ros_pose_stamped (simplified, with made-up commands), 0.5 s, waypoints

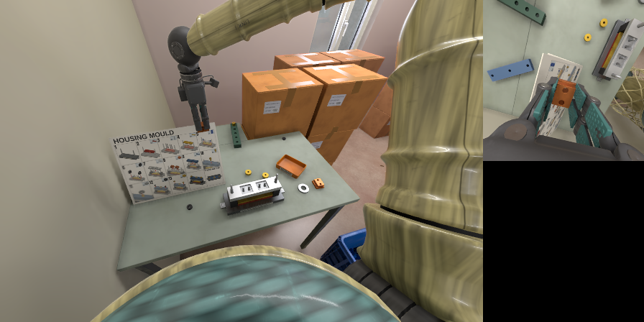R 664 10 295, 0 -1 -100, -100 -10 0, 31. Base. Head -13 46. Camera 128 -18 623, 68 -16 -72, -23 -97 0
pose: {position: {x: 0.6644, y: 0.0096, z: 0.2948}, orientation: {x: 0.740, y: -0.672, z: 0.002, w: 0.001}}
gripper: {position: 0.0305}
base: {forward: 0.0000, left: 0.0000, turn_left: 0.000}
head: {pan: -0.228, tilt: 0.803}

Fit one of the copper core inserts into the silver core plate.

pose: {position: {x: 0.5318, y: -0.0839, z: 0.2039}, orientation: {x: 0.726, y: -0.687, z: -0.001, w: 0.004}}
gripper: {position: 0.0217}
base: {forward: -0.0001, left: 0.0000, turn_left: 0.000}
